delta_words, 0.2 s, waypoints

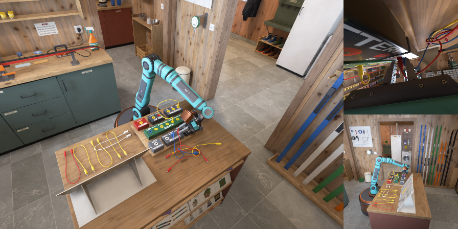R 90 903 834, -83 49 -29, 33 0 -94, 24. Base. Camera 979, 3 67 74, 100 -4 0

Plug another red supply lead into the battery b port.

R up 2 tipaway 0 B500500500
